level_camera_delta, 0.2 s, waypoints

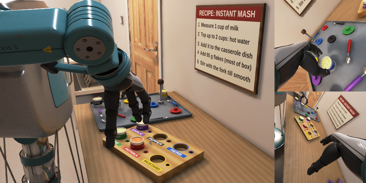R -30 227 472, 0 100 0, 48 0 88, 96, tips 15 -12 123, 21 106 124, 4 106 125. L -139 452 1344, 0 100 0, -99 1 -13, 63, tips 15 -8 124, 24 -86 125, 7 -86 125. Base. Camera 530, -1 31 95, 100 5 0

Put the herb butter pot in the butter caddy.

R500501500500502500500t500500500i500500500m500500500 L501524499500500500496t500497500i500502500m500502500 B500500500
